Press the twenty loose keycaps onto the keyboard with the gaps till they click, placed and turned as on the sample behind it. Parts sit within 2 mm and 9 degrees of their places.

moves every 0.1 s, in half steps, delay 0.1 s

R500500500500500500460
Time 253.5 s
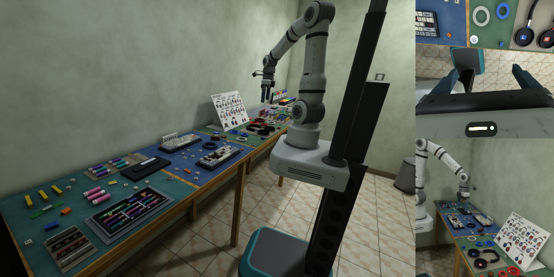C521 R593555578500600501546499589110e615450500

R487506494500500500460
R463516484499500502460
R436528470499500502460
R412540461498498499460
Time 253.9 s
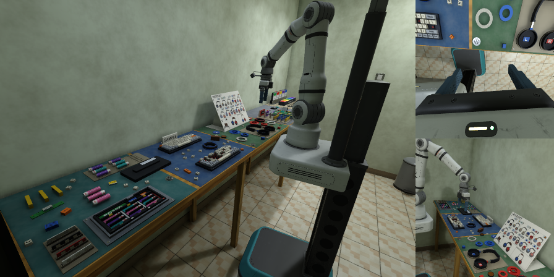C521 R589557576500600501546500589094e614450500

R398548453500496500460
R390552450500496500460
R387552447500496500460
R386552448499494502467
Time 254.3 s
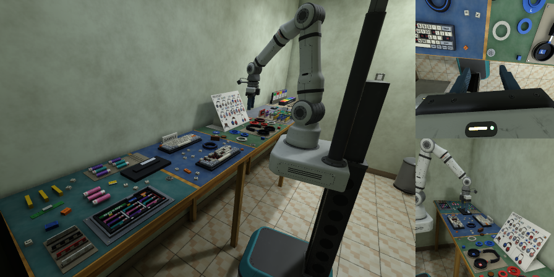C521 R566568566501600500544499590054e608451505

R386552448499494502500
R389554448499494502500
R386552448
R386552448500496503500
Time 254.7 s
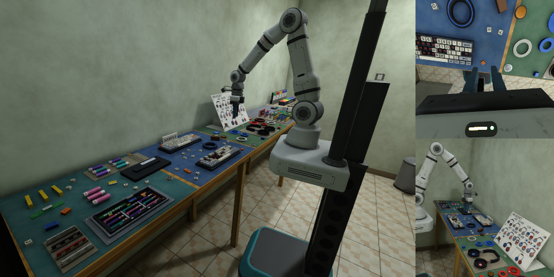C521 R545577557501600500541500591025e594455510

R386552448500494503500
R386552448500494503500
R386552448500494500500
R385552450500494500500
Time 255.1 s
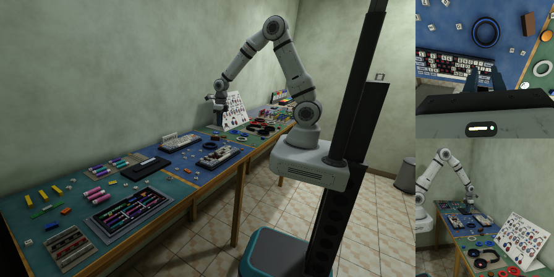C521 R518590545500600500537500593025e576463513

R392556454
R405562457499496502500
R433562471
R465554485
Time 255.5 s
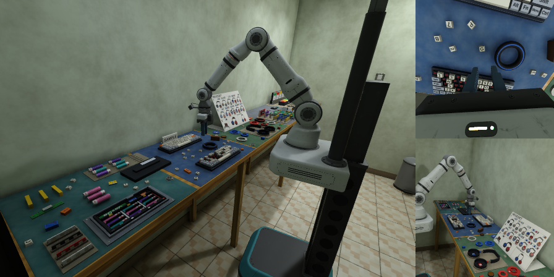C521 R496602536501600500534500594025e557474512

R490534496500500503500
R498514499
hold
hold
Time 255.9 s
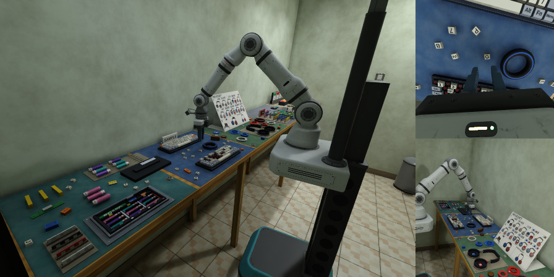C521 R494608535500600500534500594025e551480513

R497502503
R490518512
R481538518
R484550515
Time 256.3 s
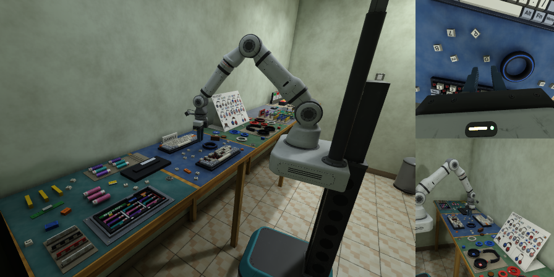C521 R492611536500600500534500594025e550481513

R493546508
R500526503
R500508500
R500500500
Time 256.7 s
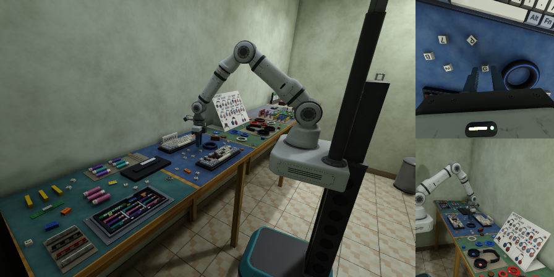C521 R491619538500600500533500594025e545488516

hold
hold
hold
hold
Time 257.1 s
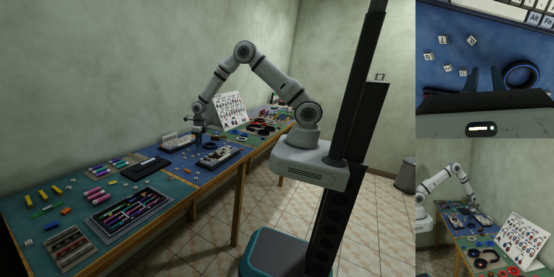C521 R491619538500600500533500594025e545488516

R498490487
R494482473500504500500
R489484448500512500500
R488498431500520500500
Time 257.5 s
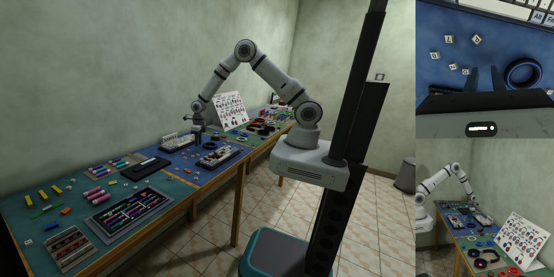C521 R490616534500600500536500593025e546487514

R490512444500518500500
R494518471500512500500
R498514490
hold
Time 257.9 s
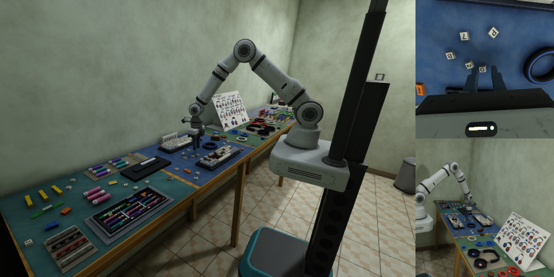C521 R488618525500600500545500589025e543487508

hold
hold
hold
R504500498
R508500494
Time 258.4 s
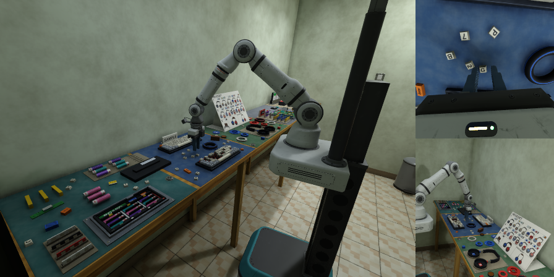C521 R488619524500600500546500589025e543487508

R509502492
R509502492
R509502492
R509502492
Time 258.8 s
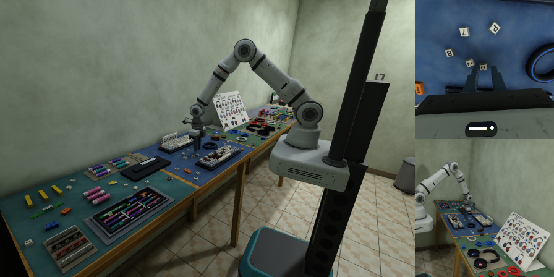C521 R489619523500600500546500589025e543487508

R508502491500498500500
R505502494
R504506498
R503510500
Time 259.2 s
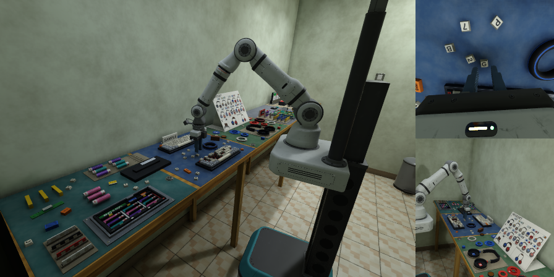C521 R491620521500600500545500589025e544486507

R500512500
R500512500
R500512500
R500512500
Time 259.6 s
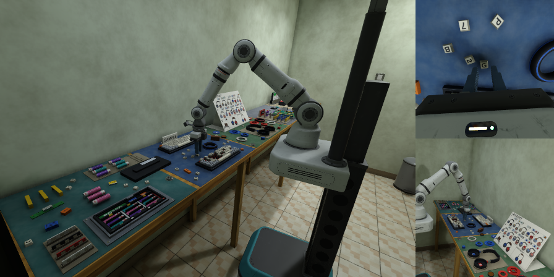C521 R491622521500600500545500589025e543487507

R500510500
R500510500
R500512500
R500512500
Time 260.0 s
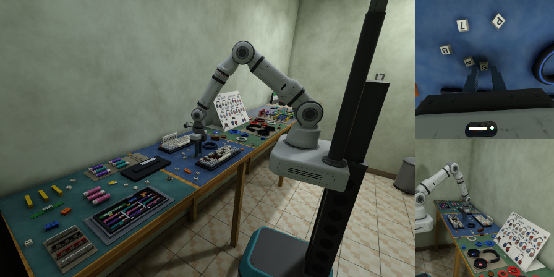C521 R491625521500600500545500589025e541489508

R501510498
hold
hold
hold
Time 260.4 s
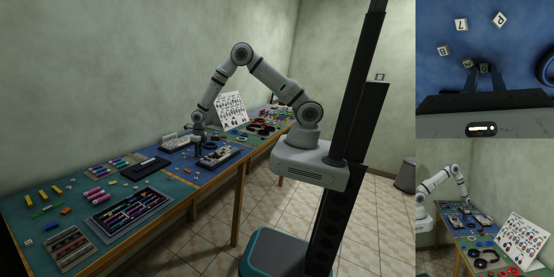C521 R491627521500600500545500589025e540490508

R499502502
R499506502500500500490
hold
hold
R501500498
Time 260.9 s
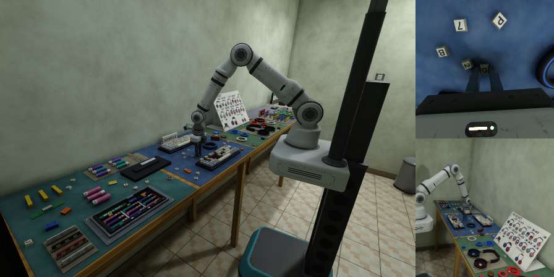C521 R491628521500600500545500589017e540491508

hold
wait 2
R500478500500502500491
R504452498
R521424491500506500500
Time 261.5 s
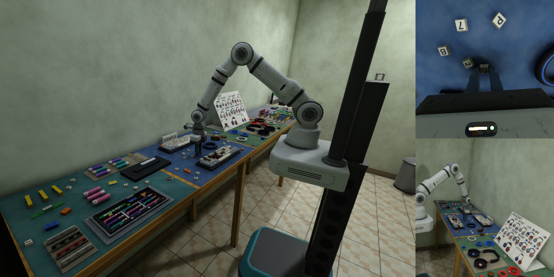C521 R491626521500600500545500589017e541490508

R544416480500512500500
R573438465500516500500
R598472455500516497500
R602498453500516497500
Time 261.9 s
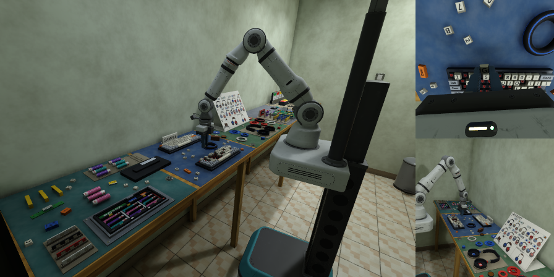C521 R502611516499600500553500585017e552477504

R591508460500514500500
R560520473500510500500
R530528487500506500500
R508522497
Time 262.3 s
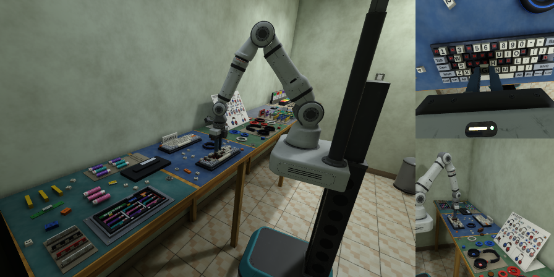C521 R518613508500600500561500580017e558471500

hold
hold
hold
R498508499
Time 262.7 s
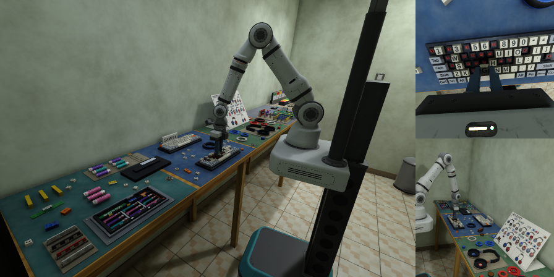C521 R519615508500600500561500579017e557472500

R500514500
R500518500
R499516502
R500512500
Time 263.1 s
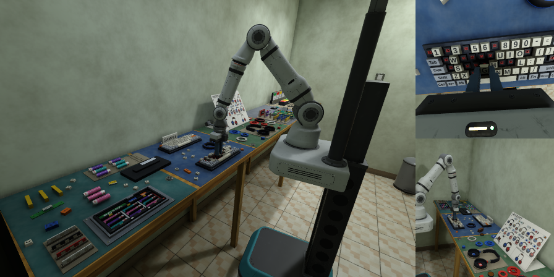C521 R519618508500600500561500579017e555473500

R500506500
R500502500
hold
R500500500
hold
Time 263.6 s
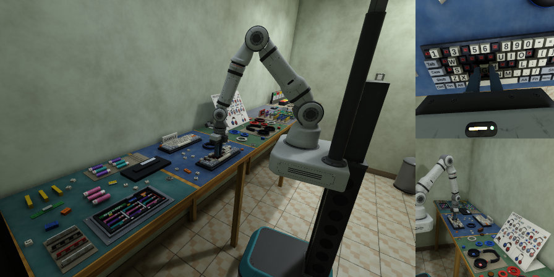C521 R519620508500600500561500579017e553475500

R500500500500500500510
R500500500500500500505
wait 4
R500498500
R500496500500500500484
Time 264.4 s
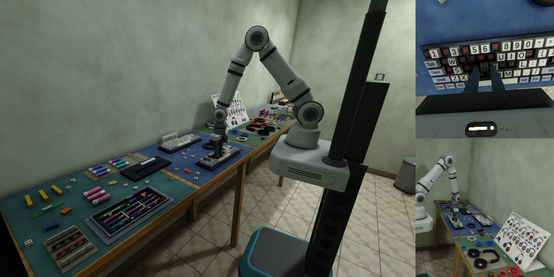C521 R519620508500600500561500579022e553475500

hold
hold
hold
hold
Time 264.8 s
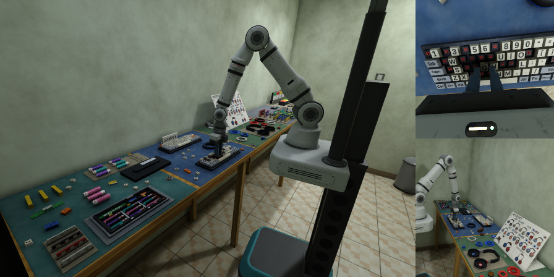C521 R519619508500600500561500579013e554475500

hold
hold
R500506500
R500514500
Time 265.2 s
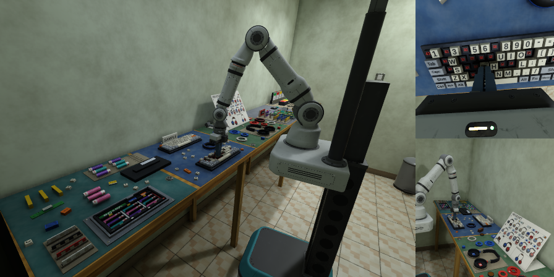C521 R519619508500600500561500579002e554475500

R500514500
R500518500
R502520501
R500520500
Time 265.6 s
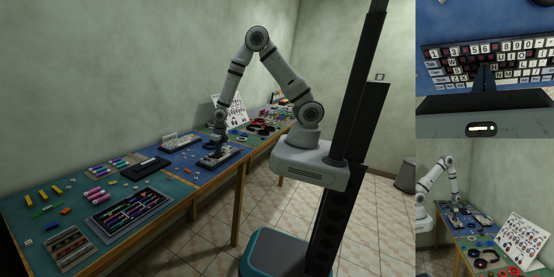C521 R519620508499600500561500579002e553475500

hold
hold
R497494500500498497523
R489470504500494497500
R452452509498482499500
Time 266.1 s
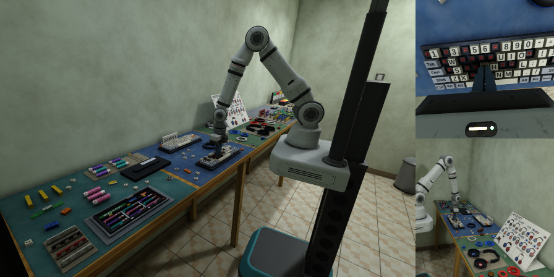C521 R518620508500600500561500580002e553475500

R416452517499472502500
R385472525500466500500
R374494529500462500500
R379512527500462500500
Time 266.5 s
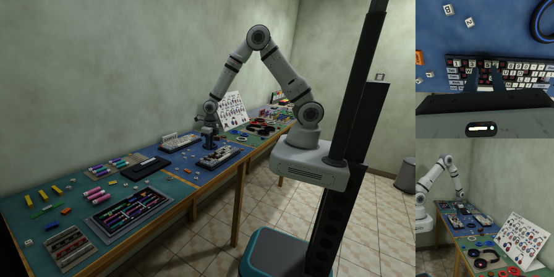C521 R506611511500600500549500587024e553475501

R395524523499464502500
R432536515499474502500
R471540506500486500500
R493526502502494501500
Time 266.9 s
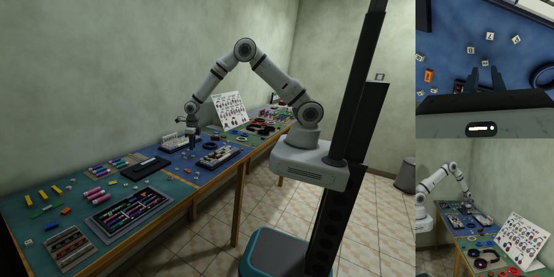C521 R482614517500600500524500597025e542487504

hold
hold
hold
R511518496
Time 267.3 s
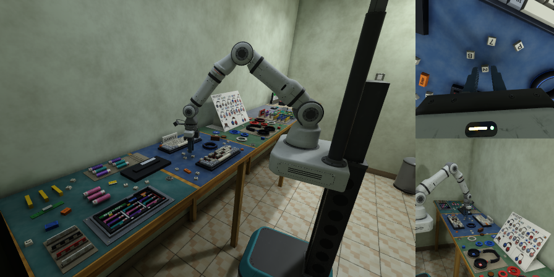C521 R480619517500600500520500598025e540490504

R520534496
R517540496
R507534498
R503524500
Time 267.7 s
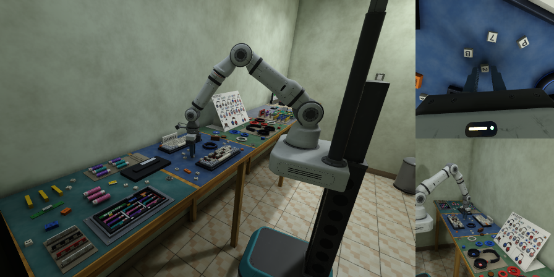C521 R483624516500600500520500598025e538492504

R500512500
hold
R501502498500500500490
hold
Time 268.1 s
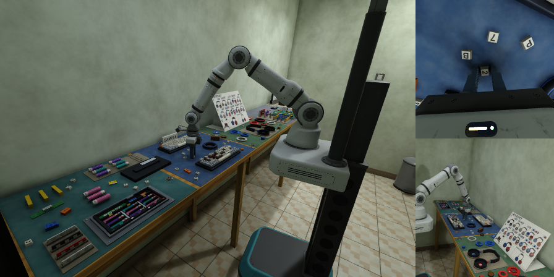C521 R483628516500600500520500598025e537494504

hold
hold
hold
R500502500
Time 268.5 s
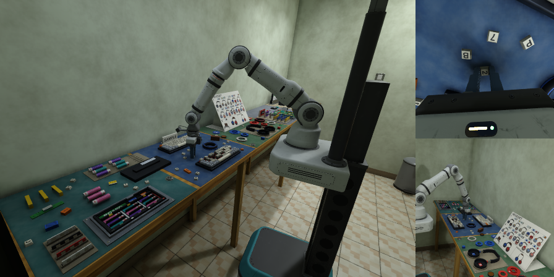C521 R483628516500600500520500598017e537494504

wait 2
R501478498500496500491
R503454497500486500500
R513430488500460500500
R527424475498432499500
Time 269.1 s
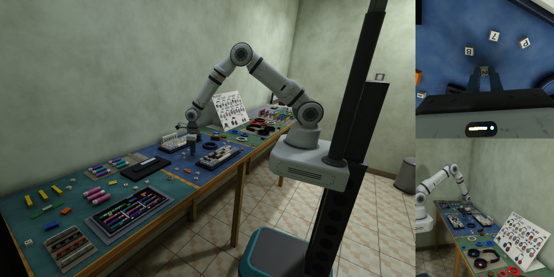C521 R484622516500600500512500599017e539491504

R547442456500414500500
R562472440500408500500
R562506440500408500500
R550530451498412499500
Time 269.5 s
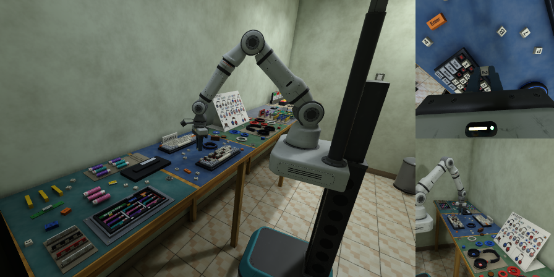C521 R492612507499600501459499591017e548479498

R529540472498436499500
R511538491498464499500
R503522500500484500500
R500508500
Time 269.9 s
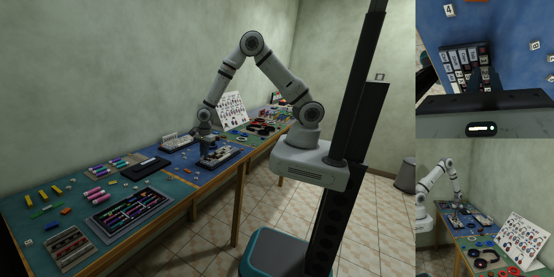C521 R499619501500600500421500561017e547480495

hold
hold
R500500500500500500510
R500500500500500500505
hold
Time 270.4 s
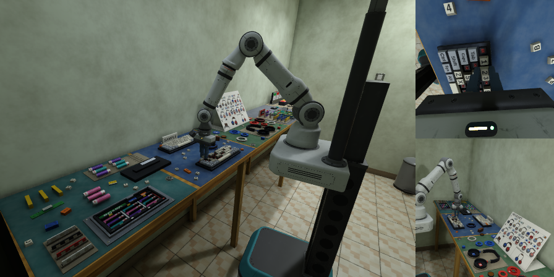C521 R499620500500600500420500561017e546481495

hold
hold
hold
R500496500
R500494500500500500484
